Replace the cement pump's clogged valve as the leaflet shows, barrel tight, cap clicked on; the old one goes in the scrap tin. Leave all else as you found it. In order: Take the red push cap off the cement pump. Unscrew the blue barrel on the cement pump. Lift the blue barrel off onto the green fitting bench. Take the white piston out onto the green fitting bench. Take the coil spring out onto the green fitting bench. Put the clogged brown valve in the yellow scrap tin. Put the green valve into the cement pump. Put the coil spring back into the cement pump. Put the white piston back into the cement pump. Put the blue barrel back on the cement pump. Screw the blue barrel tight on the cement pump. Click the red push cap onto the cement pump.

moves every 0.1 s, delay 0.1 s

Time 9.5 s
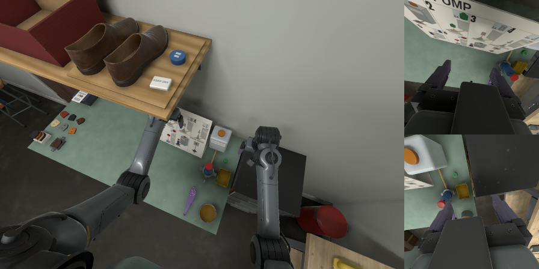C563 R554679314500600500593500464094e546641225 L457681359500600500593500464094e437639272

hold
R500503500 L500503500
R500509500e500509500 L500509500e500509500
R500518500e500518500 L500518500e500518500
R500524499e500522500 L500524499e500522500
R500524500e500521499 L500524500e500521499
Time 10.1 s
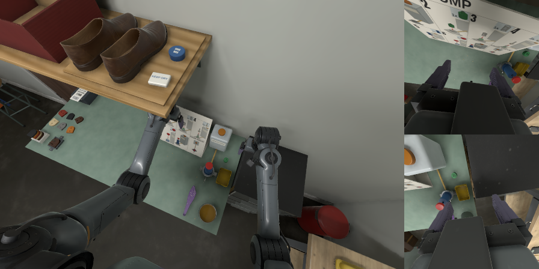C563 R558685312500600500593500463094e549645223 L461687358500600500593500463094e440643271

R500522500e500520499 L500522500e500520500
R500520500e500520500 L500520500e500520500
R500517500e500520500 L500517500e500520500
R500510500e500516501 L500510500e500517501
hold
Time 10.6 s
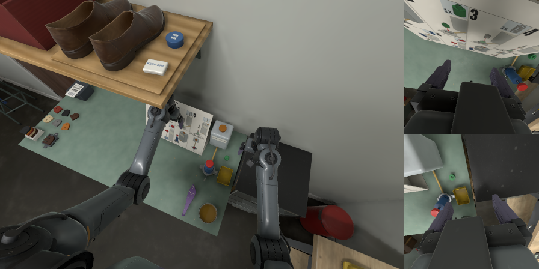C565 R559684307500600500593500463094e551645218 L462687353500600500593500463094e442643266

hold
hold
hold
hold
B500503504
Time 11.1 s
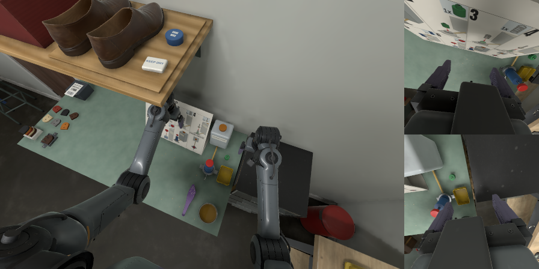C564 R557685309500600500592500460094e546647221 L461688358500600500592500460094e439646271

B501512516
B501523533
B501534549
B500542559
B500546564
